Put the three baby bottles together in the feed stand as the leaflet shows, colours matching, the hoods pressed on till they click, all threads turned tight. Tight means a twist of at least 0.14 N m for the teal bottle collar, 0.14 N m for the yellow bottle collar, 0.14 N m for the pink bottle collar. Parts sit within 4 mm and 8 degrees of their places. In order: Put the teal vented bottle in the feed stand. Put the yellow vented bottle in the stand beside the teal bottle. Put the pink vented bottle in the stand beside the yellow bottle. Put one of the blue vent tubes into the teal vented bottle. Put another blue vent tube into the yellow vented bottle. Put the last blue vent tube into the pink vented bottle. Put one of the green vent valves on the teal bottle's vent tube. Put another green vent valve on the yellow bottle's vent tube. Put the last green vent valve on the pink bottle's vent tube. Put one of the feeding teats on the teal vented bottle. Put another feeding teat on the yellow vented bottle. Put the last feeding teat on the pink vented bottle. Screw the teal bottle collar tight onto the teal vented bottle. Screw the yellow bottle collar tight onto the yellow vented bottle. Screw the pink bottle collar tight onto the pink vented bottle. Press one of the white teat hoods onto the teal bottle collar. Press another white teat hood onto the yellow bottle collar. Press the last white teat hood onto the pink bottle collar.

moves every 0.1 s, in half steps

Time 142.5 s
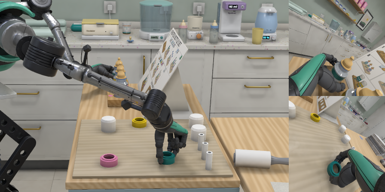C519 R522661568500600500556500583045t516516624i523575625m507575625r490540560l479540555e435587566 L477650742593536509509501400066t515494624i524413626m506413625r490460566l478461560e393580756

R496482509500498500500t501526495i499489498r500501497l500500498 L499500502t500491500i500508500m500508500
R494466523500496500500t501526494m499484495l500501498 Lt500488500i500511500m500512500
R487458551500490500500 Lt500499500i500503500m501504500
R479458580500484500500r499501499l500501499 Lt500493499i500502499m500502499r500500499l501500499
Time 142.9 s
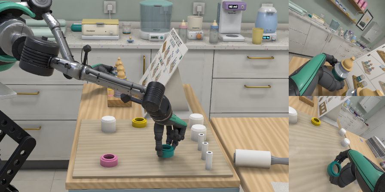C519 R520656573500600500553500585045t516516624i523575625m506575625r490541558l479540552e431586564 L477650742593536509509501400053t515488625i524420626m506420625r490460566l478461560e393580756

R475462597500480500500 Lt501482497i499506499m500505498r500500497l501500497
R474466603500478500500 Lt502473495i499511499m500510498
R474470606502478501500t500526494r500501499l500501499 Lt502476496m500511498r500500497l501500497
R474470606502480501500 Lt501474495i499515498m500514497r500500497l501500498
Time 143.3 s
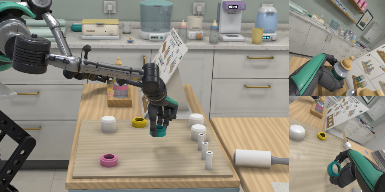C519 R515649594500600500539500592045t516516624i523575625m506575625r490542557l478541552e428584562 L477650742593536509509501400050t515484624i524419625m506420625r490460563l479461557e393580756

R473472605502480501500 Ll501500498
R473472605500478500500 Lr500500497l500500498
R474472606500478500500 Ll500500498
R474472606502478501500
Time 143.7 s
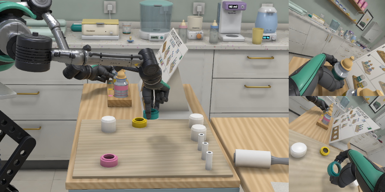C519 R510643616500600499525501597045t515516624i523575625m506575625r490542556l478542551e430584563 L477650742593536509509501400050t515485624i524420625m506420625r490460560l479460554e393580756

R474472606502480501500 Lt502474494r500499497l500499498
R473472605500480500500
R473472605500480500500
R474470603502478501500
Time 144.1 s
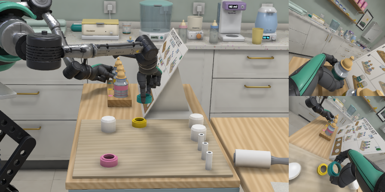C519 R504637638500600499510501599045t515516624i523575625m505575625r490542556l478542551e436583567 L477650742593536509509501400049t515485624i524420625m506420625r490459557l479460552e393580756

R474472606502478501500 Lr500499499l500499499
R474472606500480500500 L502500501
R474472606500480500500
R474470603503478499500 Lr499498499
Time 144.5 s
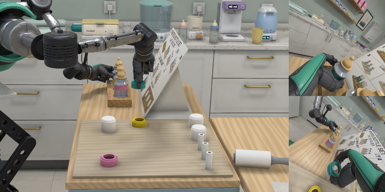C519 R499632660500600499495501600045t515516624i523575625m505575625r490542556l478542551e447584575 L477650743593536509509501400049t515485624i524420625m506420625r490459556l478459551e393580756

R474472603503478499500
R473472605500480500500e554490563
R474472606500480500500e553486572
R474470606501480498500e549486577
